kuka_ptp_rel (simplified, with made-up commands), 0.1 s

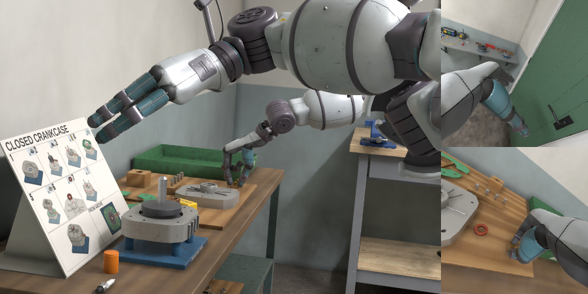R joints 113 98 -102 117 54 -44 48, 580 -583 896, 4 -1 -100, 98 -21 4, 4, tips 22 40 153, 24 75 155, 9 54 93. L joints 79 114 -41 138 50 -79 153, 531 590 1238, 79 5 -61, 9 -100 3, 119, tips 21 14 152, 30 -130 154, 6 -130 154. Torso joints 435. Base. Camera 157 1553 1380, 22 -96 -17, -97 -23 7

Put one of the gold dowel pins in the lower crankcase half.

R: GRIP(2.0)
R: SET_index({index_x 1.0, index_y -1.8, index_z 0.1})
